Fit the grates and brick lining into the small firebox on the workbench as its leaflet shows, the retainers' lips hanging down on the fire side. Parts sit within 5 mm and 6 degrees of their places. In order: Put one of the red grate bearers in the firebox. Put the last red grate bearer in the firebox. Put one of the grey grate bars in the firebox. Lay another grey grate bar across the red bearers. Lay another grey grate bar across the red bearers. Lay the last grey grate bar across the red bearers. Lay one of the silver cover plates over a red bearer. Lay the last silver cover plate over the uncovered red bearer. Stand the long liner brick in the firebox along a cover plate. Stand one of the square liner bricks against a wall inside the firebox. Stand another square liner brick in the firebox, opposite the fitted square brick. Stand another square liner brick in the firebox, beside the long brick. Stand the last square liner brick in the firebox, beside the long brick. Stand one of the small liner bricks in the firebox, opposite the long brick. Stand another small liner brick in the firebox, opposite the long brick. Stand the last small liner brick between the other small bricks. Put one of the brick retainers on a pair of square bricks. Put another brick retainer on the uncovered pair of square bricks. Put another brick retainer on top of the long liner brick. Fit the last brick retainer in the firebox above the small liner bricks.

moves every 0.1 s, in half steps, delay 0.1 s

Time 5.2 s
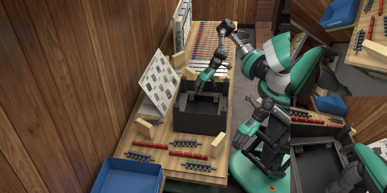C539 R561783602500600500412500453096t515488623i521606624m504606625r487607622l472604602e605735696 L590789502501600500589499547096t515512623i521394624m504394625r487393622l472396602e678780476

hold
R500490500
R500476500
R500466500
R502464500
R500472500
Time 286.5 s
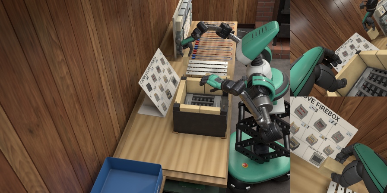C539 R541776691495599489404498526026t515524624i523566625m507566625r490542556l478542551e615768750 L559762581464582544553557438042t515482625i522425626m504425625r487424622l472423609e633804524

R554456407500498500500
R553456410
R553456410e495454443
R553456410498500501500e509442442
R553456410e517440438
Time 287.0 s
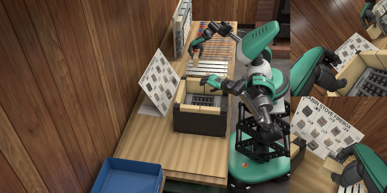C539 R555765667495599489403498526026t515524624i523566625m507566625r490542556l478542551e612757736 L559762581464582544554557438042t515482625i522425626m504425625r487424622l472423609e633804524

R553456410e526438433
R553456411500498500500e525446429
R549458419e519458431
R545464426
R534472441
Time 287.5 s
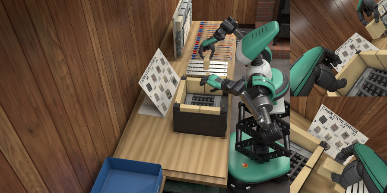C539 R569755644495599489403498525026t515524624i523565625m507566625r490542556l478542551e617743718 L560762581464582544553557438042t515482625i522425626m504425625r487424622l472423609e633804524

R524480458
R513486480
hold
hold
R501498502
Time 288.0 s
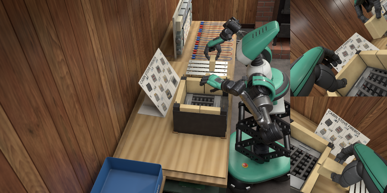C539 R574750634495599489403498525026t516524624i523565625m507566625r490542556l478542551e619739709 L560762581464582544553557438042t515482625i522425626m504425625r487424622l472423609e633804524

R502498499501500502500
hold
B499501500
R501496502 B498506500
B495513500
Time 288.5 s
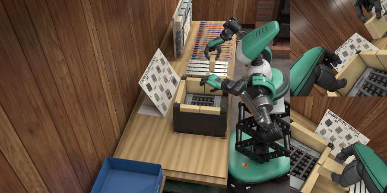C539 R574751634494599489403497525026t516524624i523565625m507566625r490542556l478542551e619739709 L560762581464582544553557438042t515482625i522425626m504425625r487424622l472423609e633804524

B492520500
B490525500
B488531500
B486536500
B485540500
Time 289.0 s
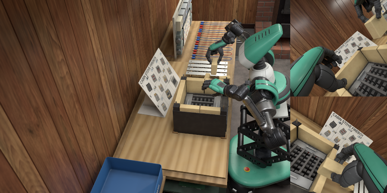C539 R576750623494599489403497525026t516524624i523565625m507566625r490542556l478542551e620739698 L561762569463582544553557438042t515482625i522425626m504425625r487424622l472423609e635804512

B484543500
B483545500
B482545501
B482544501
B483543500
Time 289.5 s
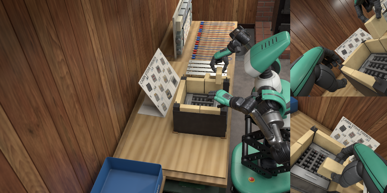C539 R579751596494599489403497525026t516524624i523565625m507566625r490542556l478542551e623739668 L564762542463582544554557438042t515482625i522425626m504425625r487424622l472423609e638804483

B485540500
B486536500
B488532500
B490526500
B492520500
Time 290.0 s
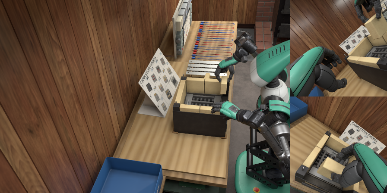C539 R581751576494599489403497525026t516524624i523565625m507566625r490542556l478542551e625739652 L566762523463582544554557438042t515482625i522425626m504425625r487424622l472423609e640804466

B495513500
B498507500
hold
Rt502524493i499488497m498489496r500501500
hold
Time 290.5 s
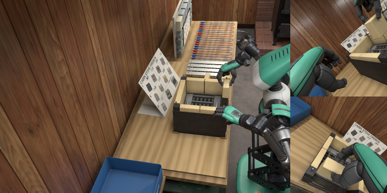C539 R581750570494599489403497525026t516524624i523565625m507566625r490542556l478542551e626739645 L567762516463582544554557438042t515482625i522425626m504425625r487424622l472423609e641804460

hold
hold
hold
hold
R501510502
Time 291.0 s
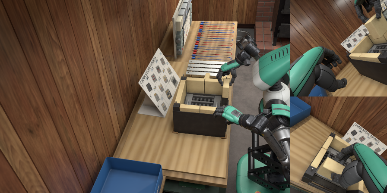C539 R581750570494599489403497525026t515524624i524566626m505566625r490543556l478542551e626739645 L567762516463582544554557438042t515482625i522425626m504425625r487424622l472423609e641804460

R501524502m500490496
R499538502
R500546500
R502542499
R502530499
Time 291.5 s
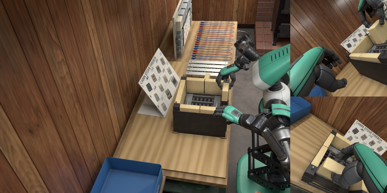C539 R581758570494599489403497525026t515524624i524566626m506566625r490543556l478542551e623742648 L567762516463582544554557438042t515482625i522425626m504425625r487424622l472423609e641804460

R500514500
R501504502
hold
hold
R499504504498498499500
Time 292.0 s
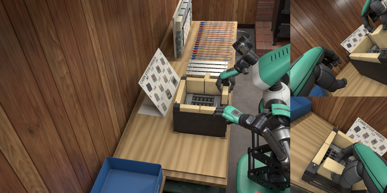C539 R581763571494599489403497525026t515524624i524566626m506566625r490543556l478542551e622743650 L567762516463582544554557438042t515482625i522425626m504425625r487424622l472423609e641804460

R498512507
R498514509498498501500
R498512507
R499520504e499504511
R501532502e497506511
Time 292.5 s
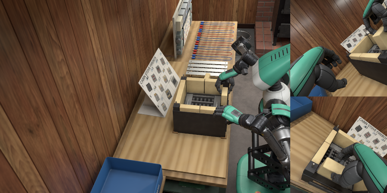C539 R580767572494599488403497524026t515524624i524566626m506566625r490543556l478542551e621745654 L567762516463582544554557438042t515482625i522425626m504425625r487424622l472423609e641804460

R502540499e493510512
R502542499e492512510
R502536501
R500528500
R501532498
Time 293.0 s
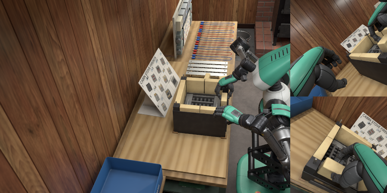C539 R580777572494599488403497524026t515524624i524566626m506566625r490543556l478542551e619748656 L567762516464582544554557438042t515482625i522425626m504425625r487424622l472423609e640804460

R503544497
R503552495
R502552493t501524492
R503542495
R501530498e496504501
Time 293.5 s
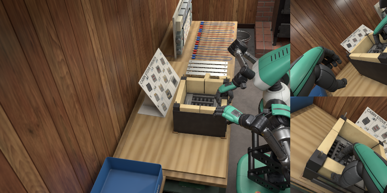C539 R581789571494599488403497524026t515524624i524566626m506566625r490543556l478542551e616751656 L567762516463582544554557438042t515482625i522425626m504425625r487424622l472423609e640804460

R502522499
R502518499
R502514501
R500508500
R500504500
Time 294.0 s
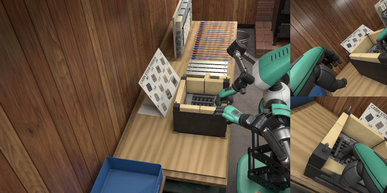C539 R581795571494599488403497524026t515524624i524566626m506566625r490543556l478542551e615753657 L567762516463582544554557438042t515482625i522425626m504425625r487424622l472423609e641804460

hold
hold
hold
R500500500t501512497i500494498m500495498
R500494500t500501500i500500501m500500501
R500480500t500499500i500501500m500501500
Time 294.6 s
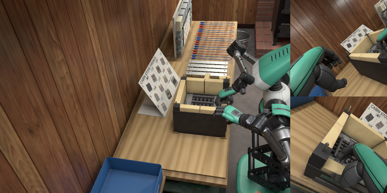C539 R581795571494599488403497524027t515524624i524566626m506566625r490543556l478542551e615753657 L567762516463582544554557438042t515482625i522425626m504425625r487424622l472423609e641804460

R502462501t500499500i500502500m500502500
R503438503500498500500t500499499i500502499m500502499
R503422510502494499500t500495500i500508500m500507500r500499502l500499502
R506418531504482499500t500491500i500512499m500511500r500500504l500499503e524484529
R513424557506470498500t501494501i500510500r500499504l501497504
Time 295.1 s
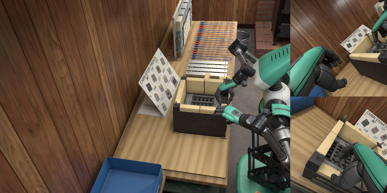C539 R581781572495599488402497520037t514520624i524572626m506572625r490542557l478541552e617750657 L567762516463582544554557438042t515482625i522425626m504425625r487424622l472423609e641804460

R516442578508462500500i500505500r500497504l501499505
R519460590508458500500r500498504l500500503
R520474592510456499500r500499505l500500503
R520482592510456499500m501500500
R522488591511456501500e533546580
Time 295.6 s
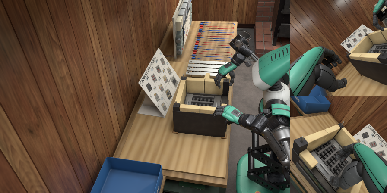C539 R586769594498600495401497484049t515515625i524579626m506579625r490540565l478539558e623755676 L567762517463582544554557438042t515482625i522425626m504425625r487424622l472423609e641804460

R522492593509456502500l500500501e538548575
R522494593509454502500e541550568
R522498593509454502500e540552560
R522498593509456504500e545550554
R522498593510456506500e548546547
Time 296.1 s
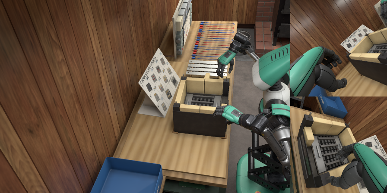C539 R592768619497600502416498445049t515515625i524579626m507579625r490540566l478539559e633768696 L567762516463582544554557438042t515482625i522425626m504425625r487424622l472423609e641804460

R523498595510454506500
R523500595508454506500
R523504595508456506500
R522506593508456506500
R522512593508454506500
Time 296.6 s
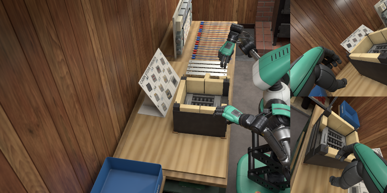C539 R597768644488599506445498416049t515515625i524579626m507579625r490540566l478539559e647781707 L567762516463582544554557438042t515482625i522425626m504425625r487424622l472423609e641804460

R522520593506454507500
R522530591504456507500e558532518
R521544588504458507500e568530515
R518564578504464507500e573524510
R515580564503468505500
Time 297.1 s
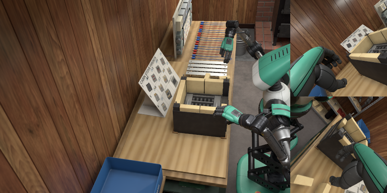C539 R603776667479598503482499402049t515515625i524579626m507579625r490540566l478539559e662790712 L567762516463582544554557438042t515482625i522425626m504425625r487424622l472423609e640804460

R511594543503476503500
R508602523502486501500
R503600510502494501500
R501590502
R500570500
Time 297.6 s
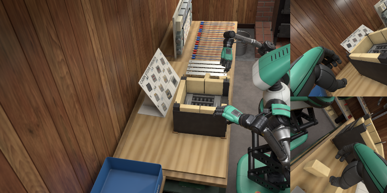C539 R604802675476597501497500400049t515515625i524579626m507579625r490540566l478539559e683793712 L567762516463582544554557438042t515482625i522425626m504425625r487424622l472423609e641804460

R502550499
R502528499
hold
hold
hold
R500494500 L502494499e508492498
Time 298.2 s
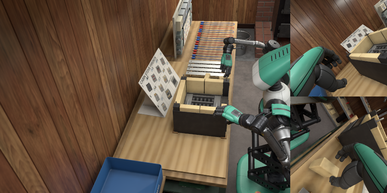C539 R605811675476597501497500400049t515515625i524579626m507579625r490540566l478539559e690791710 L567762516463582544554557438042t515482625i522425626m504425625r487424622l472423609e641804460

R502480499e502482499 L504480499e524468498
R504462499501500502500e504462499 L506462498501500502500e538442494
R504448499e506448498 L508450498e540426494
R502442499e500446500 L506442498e531422494
R500442500e494454502 L500440500e521422494
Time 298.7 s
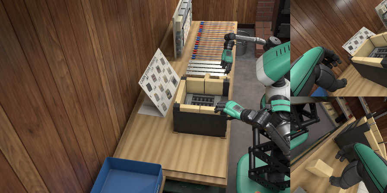C539 R605802675475597501497500400049t515515625i524579626m507579625r490540566l478539559e691784710 L568753516463582544553558438042t515482625i522425626m504425625r487424622l472423609e646793459

R498450501e496458501 L496450501e519430495
R498456501e498460499 L496456501e519436495
R498460501e496464499 L496460501e517442495
R498468501499500498500e496468499 L496468501e518446497
R498482501e499472498 L496482501499500498500e522454498
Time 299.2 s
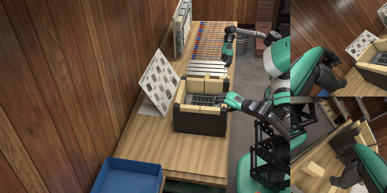C539 R605789675475597501497500400049t515515625i524579626m507579625r490540566l478539559e690773710 L567740516463582544553558438042t515482625i522425626m504425625r487424622l472423609e651775457

R498496501e500486500 L496496501e515472496
hold
hold
L500496500
hold
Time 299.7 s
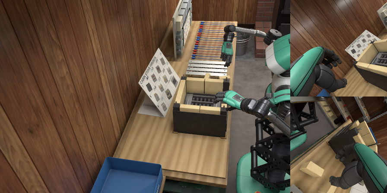C539 R604788675476597501497500400049t515515625i524579626m507579625r490540566l478539559e689770710 L567739516464582544554557438042t515482625i522425626m504425625r487424622l472423609e654769457

R502500499
R502508499
R499526498
R500552500
R500564500
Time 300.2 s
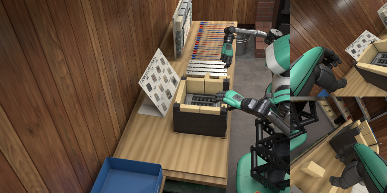C539 R604794675476597501497500400049t515515625i524579626m507579625r490540566l478539559e692769710 L567739516464582544554557438042t515482625i522425626m504425625r487424622l472423609e654769457

R502556499
R502536499
R501516502
hold
R500498500
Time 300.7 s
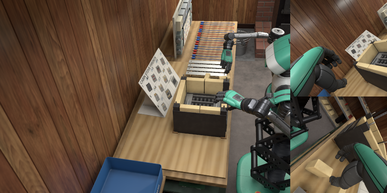C539 R604803675476597501497500400049t515515625i524579626m507579625r490540566l478539559e694768709 L567739516464582544554557438042t515482625i522425626m504425625r487424622l472423609e654769457

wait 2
R499528498501496502500t500502500i500497500m500498500
R499558498501492502500t500505500i500495500m500495500
R499570498i500494500
R500564500500496500500t500505500i500494500m500495500
R502548499t500504500i500494500m500495500
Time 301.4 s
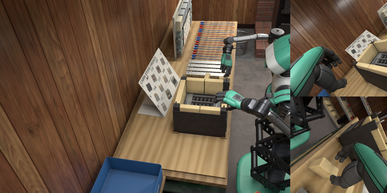C539 R604812674475597500501500400041t515519625i524574626m507575625r490540566l478539559e694768709 L567739516464582544554557438042t515482625i522425626m504425625r487424622l472423609e654769457

R500526500t500504500i500494500m500495500
R500510500t500504500i500494500m500495500
Rt499505500i500499500m500495500
Rt499502500m500495500
Rt500505499i499495499m500498499
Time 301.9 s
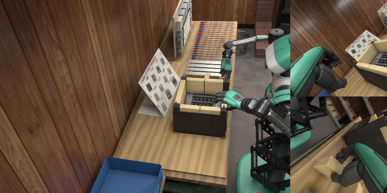C539 R604819674475597500502500400030t515523625i524568626m507568625r490540566l478539559e694769709 L567739516464582544554557438042t515482625i522425626m504425625r487424622l472423609e654769457

Rt501514496i499489497m499494497r500500498l501500498
Rt502523493i498486496m499490496r500500497
Rt502525492i498486496m499489496l501500497
Ri498485496r500500497
Rr500500497l501500498
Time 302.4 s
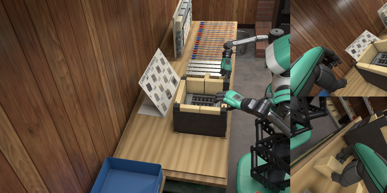C539 R604819674475597500502500400026t515525624i524567626m506567625r490540563l479539557e694769709 L567739516464582544554557438042t515482625i522425626m504425625r487424622l472423609e654769457

R500498500l500500498
R500492500r500500497l500500498
R500484500
R500474500r500501497l500501498
R500464500
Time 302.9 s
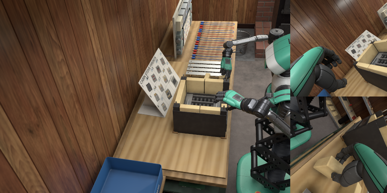C539 R604818675475597500502500400026t515525624i524567626m506567625r491540559l479539554e694769709 L567739517464582544554557438042t515482625i522425626m504425625r487424622l472423609e654769457

R500440500
R501418498r499501499l500501499
R501402498500502500500
R499396496500506500500
R497392490500514500500r500501499l500501499
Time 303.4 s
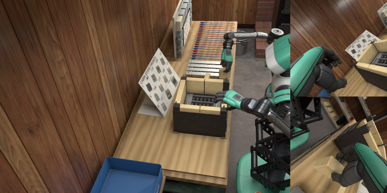C539 R604799674475597500500500400026t515525624i524567626m506567625r490542557l478541552e693769709 L567739516464582544554557438042t515482625i522425626m504425625r487424622l472423609e654769457

R497394480500520500500
R494400469498528501500
R491406457498534501500
R490416447498540501500e449500503
R489428441498546501500
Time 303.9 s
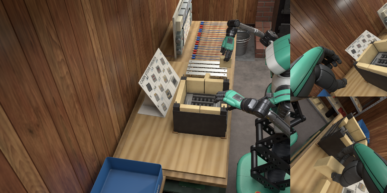C539 R603773667476597506477500403026t515525624i524567626m506567625r490542556l478542551e683771711 L567739517464582544554557438042t515482625i522425626m504425625r487424622l472423609e654769457

R487442435498550501500
R486452431498550501500
R486460431498550501500
R486466429498552501500
R488470429500552500500
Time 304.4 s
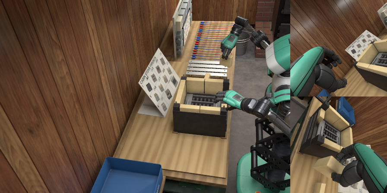C539 R599760651480597515437499423026t515525624i524567626m506567625r490542556l478542551e666769710 L567739516464582544554557438042t515482625i522425626m504425625r487424622l472423609e654769457

R487472427500552500500
R487474427499552502500
R485474427499552502500e434430455 Le500500500
R486474429498552501500e451410449
R486476429500552500500e462402442
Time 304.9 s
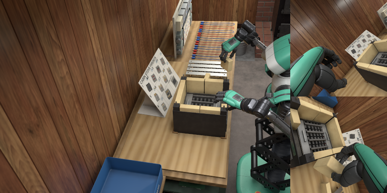C539 R596753632489597522408499461026t515525624i524567626m506567625r490542556l478542551e645756700 L567739516464582544554557438042t515482625i522425626m504425625r487424622l472423609e654768457

R486480429501552502500e470402433
R486484429501552502500e478404425
R486490429499552502500e487408419
R486502431499550502500e494416415
R490526447501540502500e503436433
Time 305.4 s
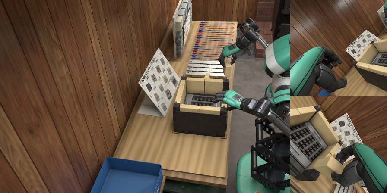C539 R592750614500597525400498507026t515525624i524567626m506567625r490542556l478542551e638731682 L567739516464582544554557438042t515482625i522425626m504425625r487424622l472423609e654769457

R493550465500528500500e509458456
R498552484498514501500e513476480
R501544498e508492498
R502524501
hold
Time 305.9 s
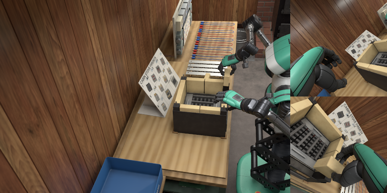C539 R591762607504597525403498525026t515525624i524567626m506567625r490542556l478542551e639720671 L567739516464582544554557438042t515482625i522425626m504425625r487424622l472423609e654769457

R500498500
hold
R500498500
R497506497499500498500
R493516496501500498500t504524493r500501499
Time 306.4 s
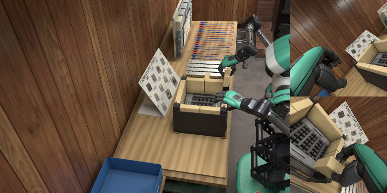C539 R591763607504597524403498525026t515525624i524567626m506567625r490542556l478542551e639721672 L567739516464582544554557438042t515482625i522425626m504425625r487424622l472423609e654768457

R492518494501500496500
R494516493
R497522497
R500532500
R502540501
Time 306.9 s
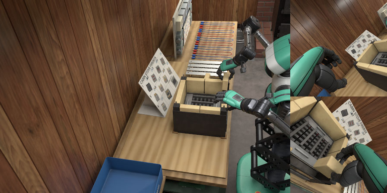C539 R589769606506597525403500524026t516525624i524567626m506566625r490543556l478542551e636722670 L567739516464582544554557438042t515482625i522425626m504425625r487424622l472423609e654768457

R500542500
R500536500
R502528499e498504499
R502532501t502524492e498504501
R504544501e492508500
